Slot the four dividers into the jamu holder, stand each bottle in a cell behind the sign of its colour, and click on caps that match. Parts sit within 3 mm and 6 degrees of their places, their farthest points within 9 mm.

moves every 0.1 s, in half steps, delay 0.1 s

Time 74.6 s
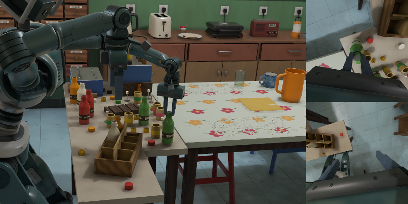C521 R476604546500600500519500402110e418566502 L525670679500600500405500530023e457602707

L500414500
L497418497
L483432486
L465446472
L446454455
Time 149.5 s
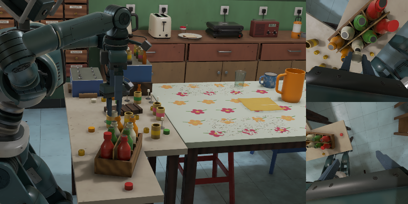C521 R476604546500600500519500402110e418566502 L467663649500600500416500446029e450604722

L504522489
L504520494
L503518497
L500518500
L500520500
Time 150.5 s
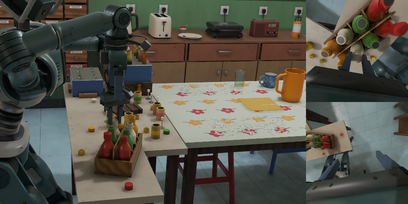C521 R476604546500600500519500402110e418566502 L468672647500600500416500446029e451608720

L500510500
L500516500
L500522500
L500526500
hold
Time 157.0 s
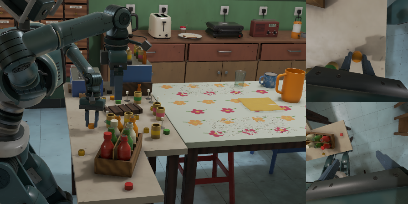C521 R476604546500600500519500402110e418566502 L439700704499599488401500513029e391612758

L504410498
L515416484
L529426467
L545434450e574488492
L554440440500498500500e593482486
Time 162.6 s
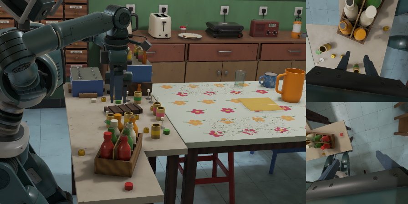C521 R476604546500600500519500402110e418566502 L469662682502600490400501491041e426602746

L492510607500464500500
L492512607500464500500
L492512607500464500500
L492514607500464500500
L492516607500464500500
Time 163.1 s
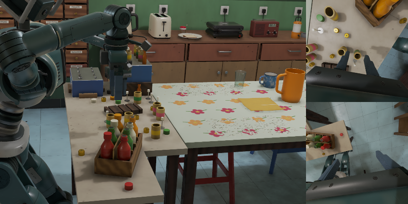C521 R476604546500600500519500402110e418566502 L467664711505599491409500458044e403603756

L492516607503464501500
L494516606503466501500
L494516606500466500500
L491516605500464500500
L491516605500464500500
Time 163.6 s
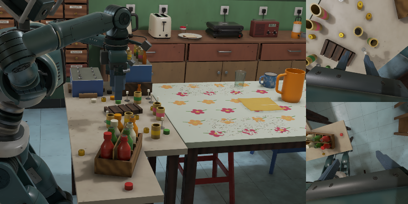C521 R476604546500600500519500402110e418566502 L466669741507599492429500430044e389605759

L494516606502466499500
L492520607502466499500
L491520605500464500500e498498501
L493522604499464498500e510498502
L495524604502466499500e517502499
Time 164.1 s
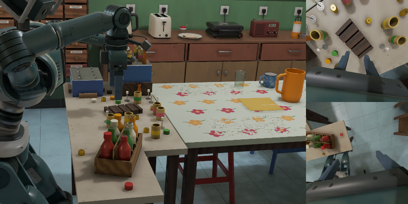C521 R476604546500600500519500402110e418566502 L464675773510599494459499409044e386605759

L492530603502466499500e526506499
L493534598502468499500
L492540583502472499500
L495548562502480499500
L498560534500488500500
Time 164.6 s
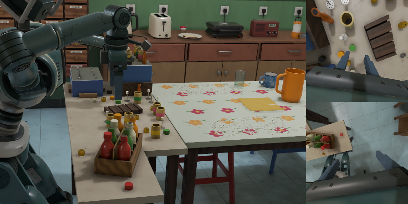C521 R476604546500600500519500402110e418566502 L462683796512599498484500401044e393608758

L501566511
L501554502
L500536500
L500518500
hold
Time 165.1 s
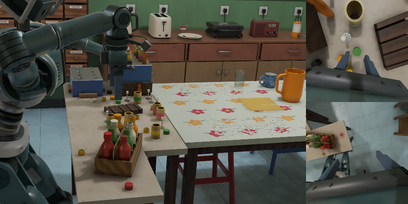C521 R476604546500600500519500402110e418566502 L462697799512599498488499401044e401615756

hold
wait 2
L502510499
L504520498
L504530498
L502534499
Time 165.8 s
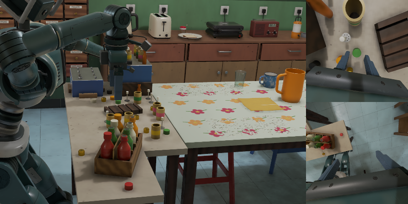C521 R476604546500600500519500402110e418566502 L462699799512599498488499401044e402616756

L500530500
L500522500
L498512501
hold
hold
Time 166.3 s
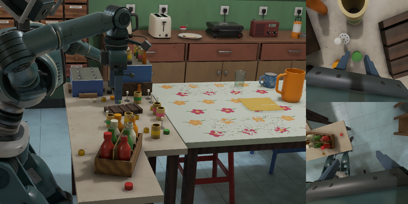C521 R476604546500600500519500402110e418566502 L463706799512599498488500401044e405620754

L500500500500500500460
L500500500500500500460
L500500500500500500460
L500500500500500500466
hold
hold
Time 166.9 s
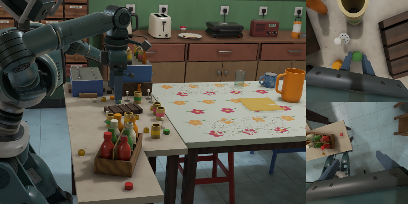C521 R476604546500600500519500402110e418566502 L463706799512599498488500401029e405620754

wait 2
L500488500
L502470499
L500444500
L500424500
L500416500
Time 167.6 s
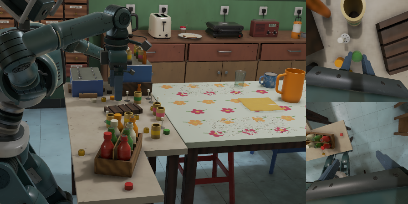C521 R476604546500600500519500402110e418566502 L463699799512599498488500401029e402616756

L501420493
L502434471
L502448446
L501458422500500500500
L503466406
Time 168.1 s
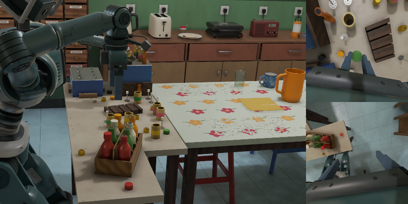C521 R476604546500600500519500402110e418566502 L463680792512599498487500401029e392607758

L503472397500500500500
L502474395
L502478395
L501480394
L501482394
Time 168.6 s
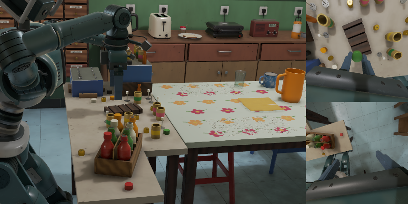C521 R476604546500600500519500402110e418566502 L463672765512599499488500401029e382605759

L504482395
L504484395e518492501
Re499496498 L501486394e526490499
L501486394e534494502
L501484394500500500500e544498500
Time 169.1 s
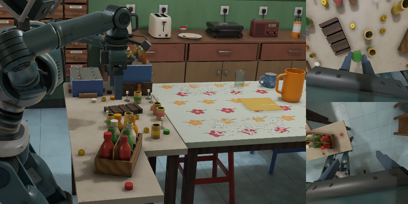C521 R476604546500600500519500402110e418565502 L463667736512599498487500401029e385604759

L504484395e552496494
L504484395e562494491
L501484394e567490489
L501484394499500498500e577486480
L504484395e583486475
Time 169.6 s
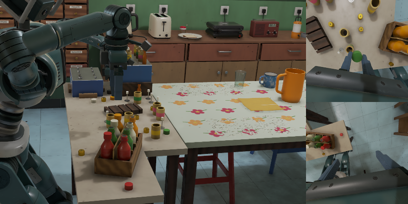C521 R476604546500600500519500402110e418566503 L464662703512599499487500401029e406601756

L504484395
L501484394
L501486394
L501488394
L503488393
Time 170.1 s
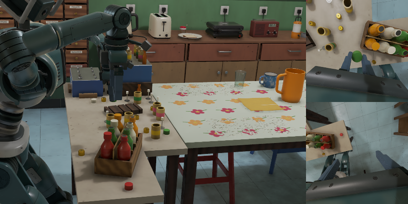C521 R476604546500600500519500402110e418566503 L464658674512599499487501401029e431599742

L503490393497500499500e582486420
L501492394
L501498394
L500504396
L502514413
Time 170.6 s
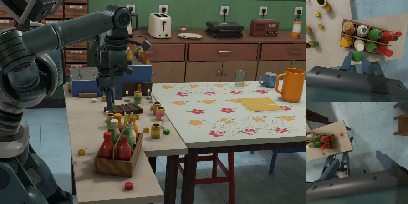C521 R476604546500600500519500402110e418566503 L464656645512599499487500401029e452597718

L501522436
L499526465
L501526488
L500518500
L500506500
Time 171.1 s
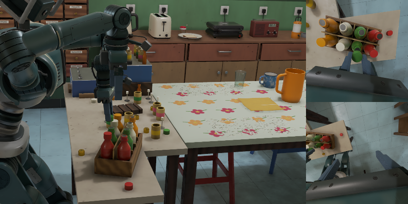C521 R476604546500600500519500402110e418566503 L464663633512599498487500401029e456601709

hold
hold
L506508499
L511520499
L510524498
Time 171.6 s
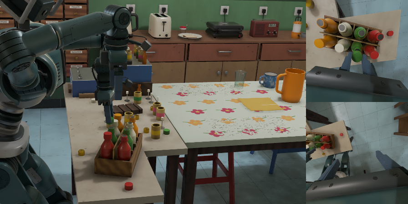C521 R476604546500600500519500402110e418566503 L465664633512599498487500401029e456601709

L505522497
L502520499
L502518499
L502518499
L500520500
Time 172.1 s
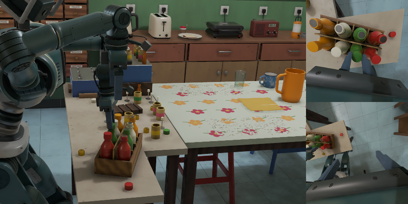C521 R476604546500600500519500402110e418566503 L466670632512599498487500401029e456604708

hold
hold
hold
L500508500
L500516500
L501522502
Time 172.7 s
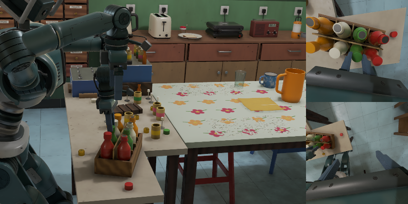C521 R476604546500600500519500402110e418566503 L466672632512599498487500401029e456606708

L501526502
hold
L501524502
L501514502
L501504502
L500502500
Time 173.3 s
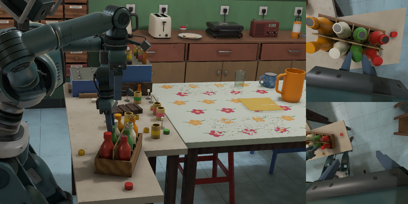C521 R475604546500600500519500402110e418566502 L466672632512599498487500401029e456606708

hold
hold
hold
L500502500500500500512
hold
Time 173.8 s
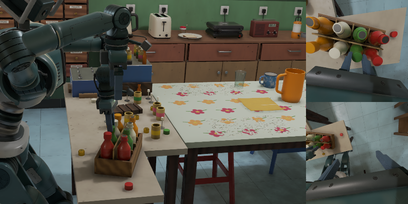C521 R476604546500600500519500402110e418566503 L466672632512599498487500401029e456606708

hold
hold
L500498500
L500488500
L501474502
L505458506e497468508
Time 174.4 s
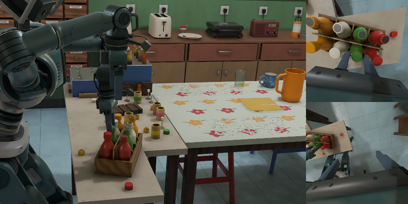C521 R476604546500600500519500402110e418566503 L466670632512599498487499401041e456605708

L511450515500504500500
L528458536502510499500
L544472557501514497500
L556488573498518496500
L562500581498522496503
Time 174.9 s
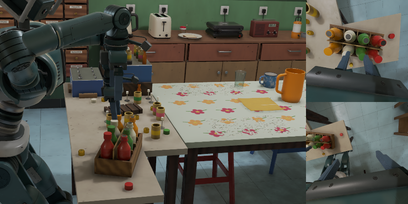C521 R476604546500600500519500402110e418566502 L472660640513599498481500402041e453599715

L564510585499522498500
L565514582499522498500
L563518583500522496500
L562520581500522496500
L562522581499522498500
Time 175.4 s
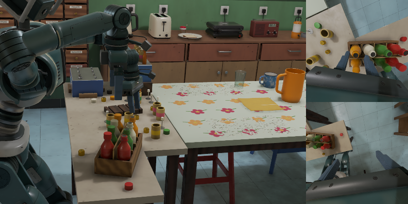C521 R476604546500600500519500402110e418566502 L490662662515599493461500408044e443602731

L562522581498522496500
L561524580498522496500
L561526580498522496500
L560530578498522496500
L559534581498522496500
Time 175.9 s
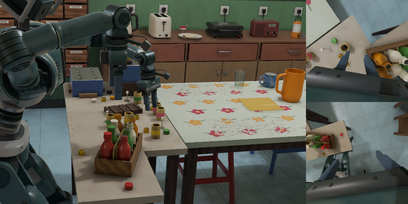C521 R476604546500600500519500402110e418565502 L507669685516598488443499418044e439606736

L557540575499522498500
L555546571499520498500
L545556559498516496500
L534562544498512496500
L517570523499508498500
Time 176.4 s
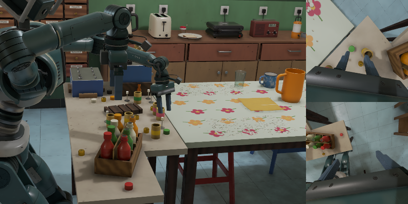C521 R476604546500600500519500402110e418565502 L522680705515597484429499429044e442614732

L505572506
L500558500
L500536500
L500516500
hold
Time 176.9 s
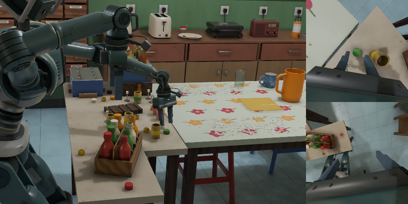C521 R476604546500600500519500402110e418565502 L525696708516597483427500432044e444623726

hold
L503508497
L505518496
L502528495
L501532497
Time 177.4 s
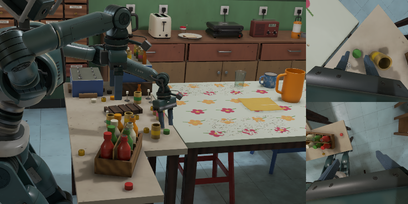C521 R476604546500600500519500402110e418565502 L525699707516597483427500432044e445624724

L500530500
L500522500
L500510500
hold
hold
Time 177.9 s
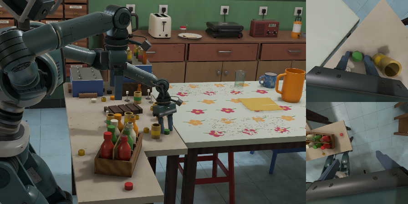C521 R476604546500600500519500402110e418565502 L525705707516597483427500432044e446628721

L500500500500500500460
L500500500500500500460
L500500500500500500460
L500500500500500500466
hold
hold
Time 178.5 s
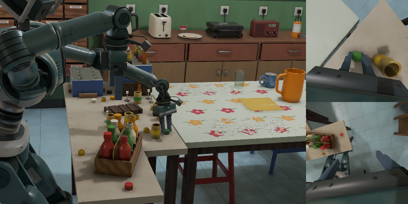C521 R476604546500600500519500402110e418565502 L525705707516597483427500432029e446628721

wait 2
L500486500
L500468500
L501442502
L503420501
L499412498
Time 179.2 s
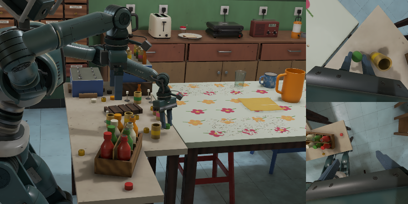C521 R476604546500600500519500402110e418565502 L525696707516597483427500432029e445624724

L495416489
L480428467
L467438443
L455448426e485462525
L451454417e491468515
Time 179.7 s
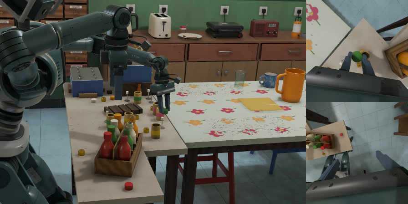C521 R476604546500600500519500402110e418565502 L520676698516597483427500432029e441613732

L446460412e496478506
L445460411e499474503
L445466411500500500500e506478495
L445468411
L446468408
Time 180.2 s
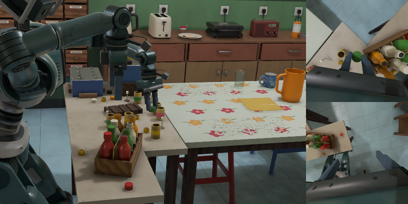C521 R476604546500600500519500402110e418566502 L505665674516597483427500432029e440605734

L445472409
L445474409
L444476407
L444482407
L447488410
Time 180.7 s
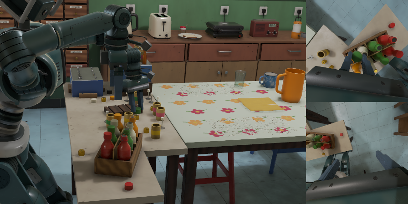C521 R476604546500600500519500402110e418566502 L489658649515597484427500432029e447601726

L457502425
L466516445
L479526470
L492526488
L499518498
